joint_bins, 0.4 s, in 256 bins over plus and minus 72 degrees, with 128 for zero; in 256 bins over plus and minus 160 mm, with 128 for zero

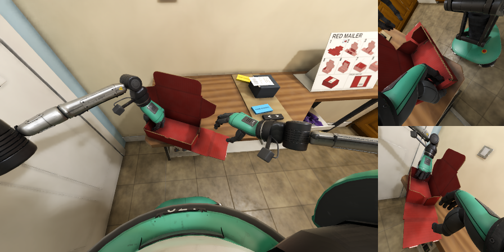R joints 9 94 -39 139 14 -12 64, 364 -170 913, 21 30 -93, 76 55 34, 51, tips 15 14 124, 21 80 125, 4 80 125, -12 81 122, -28 83 109. L joints 68 37 -75 87 -95 80 111, 471 126 847, 13 30 -94, 39 86 33, 5, tips 15 -37 123, 23 -57 125, 5 -58 124, -12 -57 120, -28 -57 109. Torso joints 283. Base. Head -6 49. Camera 113 -8 1328, 58 -6 -81, -10 -100 1

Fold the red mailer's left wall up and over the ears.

176 133 70 131 53 133 182 137 128 128 128 128 128 128 128 128 128 128 128 128 128 128 128 128 128 128 128 128 128 128 0 128 128 128 128 127 128 128 128 128 128 128 128 128 128 128 128 128 128 128 128 128
